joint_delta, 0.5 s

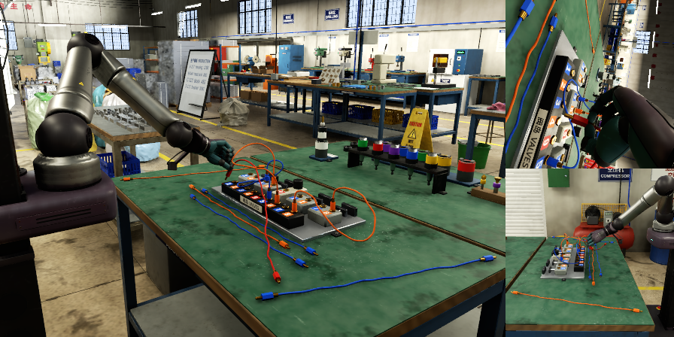R joints -65 57 -58 122 -17 -43 -7, 575 112 137, 67 -42 -61, 54 84 0, 0, tips 17 37 106, 20 54 108, 6 46 62, -10 43 55, -22 42 50. Torso joints 722. Base. Camera -91 -1014 510, 53 80 -27, 84 -55 0

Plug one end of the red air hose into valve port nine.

R629667485448586202364500t502512493i501489493m500499501r500500500l500499501 B500500500
